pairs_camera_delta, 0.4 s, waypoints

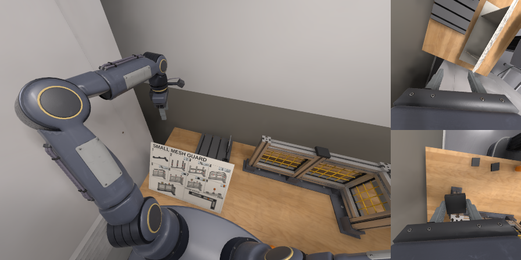R 739 316 397, 0 66 75, -100 -7 6, 47. L -143 -83 656, 0 66 75, 2 75 -66, 60. Base. Camera 839, 0 -66 -75

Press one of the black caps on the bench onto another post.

R: position x=+12 y=-57 z=+46 rotation rx=-0.1 ry=+8.5 rz=+9.1 grip=-10 | L: position x=+0 y=+0 z=+0 rotation rx=-0.1 ry=+0.0 rz=+0.0 | base forward=+0 left=+0 turn_left=+0.0
